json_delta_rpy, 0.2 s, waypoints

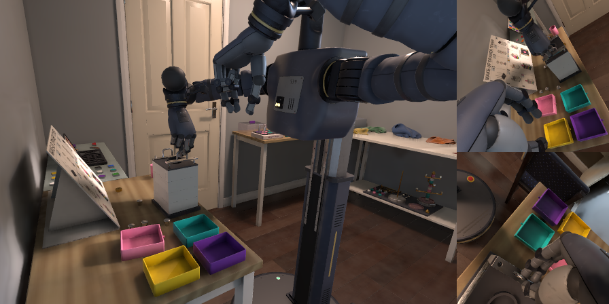R 447 -92 227, 6 -41 -91, -18 89 -42, 1, tips 15 38 124, 24 54 125, 6 54 125, -10 42 56, -22 42 51. L 420 249 397, 0 0 -100, -34 94 0, 26, tips 15 -26 124, 24 -67 125, 6 -67 125, -10 -40 66, -21 -39 60. Base. Camera 649 680 437, -41 -87 -26, -91 42 3

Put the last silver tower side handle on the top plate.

{"right": {"position": {"x": 0.0, "y": 0.0, "z": -12.0}, "rotation": {"roll": 0.0, "pitch": 0.3, "yaw": 0.0}, "thumb": {"thumb_x": 2.0, "thumb_y": 16.5, "thumb_z": -6.1}, "index": {"index_x": -1.6, "index_y": -7.6, "index_z": -3.0}, "middle": {"middle_x": -0.5, "middle_y": -7.6, "middle_z": -3.8}, "ring": {"ring_x": -0.1, "ring_y": -0.2, "ring_z": 0.3}, "little": {"little_x": 0.3, "little_y": 0.0, "little_z": -0.1}}, "left": {"position": {"x": -1.2, "y": 0.2, "z": 0.6}, "rotation": {"roll": -0.3, "pitch": -0.3, "yaw": 0.0}, "thumb": {"thumb_x": 0.2, "thumb_y": 0.1, "thumb_z": 0.0}, "index": {"index_x": 0.0, "index_y": -0.1, "index_z": 0.0}, "middle": {"middle_x": -0.2, "middle_y": -0.8, "middle_z": 0.0}, "ring": {"ring_x": 0.0, "ring_y": -0.3, "ring_z": -0.1}, "little": {"little_x": 0.3, "little_y": 0.1, "little_z": 0.0}}, "base": {"forward": -0.2, "left": 0.0, "turn_left": 0.0}}
